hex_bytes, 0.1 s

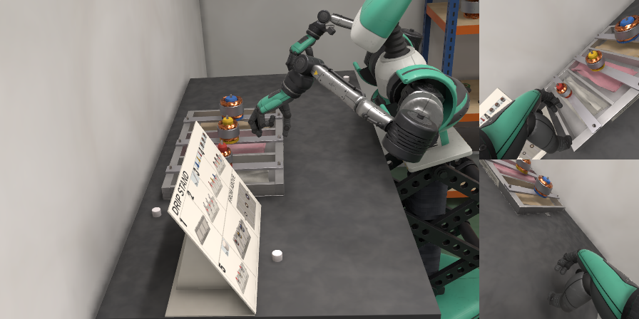R 189 759 2181, -2 100 1, -95 -1 -31, 42, tips 15 18 124, 23 76 126, 6 76 125, -10 40 66, -21 39 60. L 42 670 1436, -1 100 1, 98 1 -22, 56, tips 15 -12 125, 24 -85 126, 6 -83 125, -10 -40 66, -22 -39 60. Base. Camera 845, -3 46 89, 100 7 0

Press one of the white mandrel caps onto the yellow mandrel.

8008008008008008008ED80080080080080080080080080080080080080080080071784981B8058067967CD8007BA7F480181C7F57FF82E7F58008007EE80A8007F1800800800
